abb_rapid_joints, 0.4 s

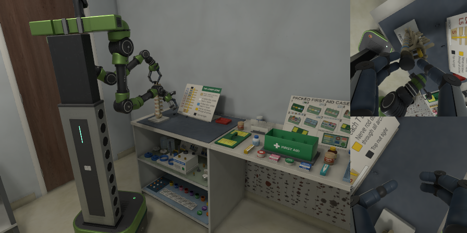R joints 26 -13 115 -3 -45 141, 452 -474 957, 14 -57 -81, -99 -6 -13, 36, tips 0 -27 129, 12 26 130, -12 27 131. L joints -45 47 75 10 -83 167, 548 -276 1164, 0 0 -100, 50 -87 0, 31, tips 0 25 145, 12 -24 146, -12 -24 147. Torso joints 725. Base. Camera -1355 -899 1507, 92 23 -32, 22 -97 -6
T_ROB_R: MoveAbsJ [25.6,-12.5,115.0,-3.1,-45.2,140.8], vmax, fine, tool0;
T_ROB_R: g_MoveTo 36.3;
T_ROB_R: Set_thumb [0.0,-27.2,129.1];
T_ROB_R: Set_index [11.5,25.6,130.1];
T_ROB_R: Set_middle [-11.5,26.7,130.6];
T_ROB_L: MoveAbsJ [-45.3,47.0,74.9,9.5,-82.7,167.3], vmax, fine, tool0;
T_ROB_L: g_MoveTo 31.4;
T_ROB_L: Set_thumb [0.0,24.6,145.2];
T_ROB_L: Set_index [11.5,-23.7,146.5];
T_ROB_L: Set_middle [-11.5,-24.1,146.6];
Set_torso [725.2];
Set_base [0.0,0.0,0.0];

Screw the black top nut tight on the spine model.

T_ROB_R: MoveAbsJ [25.6,-12.5,115.0,-3.0,-45.2,140.7], vmax, fine, tool0;
T_ROB_R: g_MoveTo 36.5;
T_ROB_R: Set_thumb [0.0,-27.3,129.1];
T_ROB_R: Set_index [11.5,25.9,130.2];
T_ROB_R: Set_middle [-11.5,26.9,130.5];
T_ROB_L: MoveAbsJ [-45.2,47.2,74.6,10.3,-82.9,166.2], vmax, fine, tool0;
T_ROB_L: g_MoveTo 23.3;
T_ROB_L: Set_thumb [0.0,20.6,145.2];
T_ROB_L: Set_index [11.5,-20.0,146.6];
T_ROB_L: Set_middle [-11.5,-21.0,146.8];
Set_base [0.1,-0.1,0.0];
